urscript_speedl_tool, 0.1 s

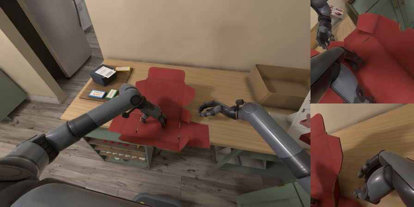R 243 555 410, -88 47 -8, 5 25 97, 23, tips 17 27 124, 25 67 125, 6 66 125, -13 40 67. L -7 590 366, 2 100 2, -99 2 16, 82, tips 17 3 123, 28 -96 125, 6 -96 125, -13 -40 66. Base. Head 12 50. Camera 1408, 0 77 64, 100 0 0

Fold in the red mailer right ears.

speedl(in_tool([-0.020, 0.031, 0.004, -0.07, 0.36, 0.58]), a=5) # right
rq_move(195) # right
set_thumb([0.000, 0.000, 0.000]) # right
set_index([0.000, 0.000, 0.000]) # right
set_middle([0.000, 0.000, 0.000]) # right
set_ring([0.000, 0.000, 0.000]) # right
speedl(in_tool([0.002, -0.010, 0.003, 0.00, 0.00, 0.00]), a=5) # left
rq_move(30) # left
set_thumb([0.000, 0.000, 0.000]) # left
set_index([0.000, 0.000, 0.000]) # left
set_middle([0.000, 0.000, 0.000]) # left
set_ring([0.000, 0.000, 0.000]) # left
set_base([0.000, 0.000, 0.00])
set_head([0.00, 0.00])
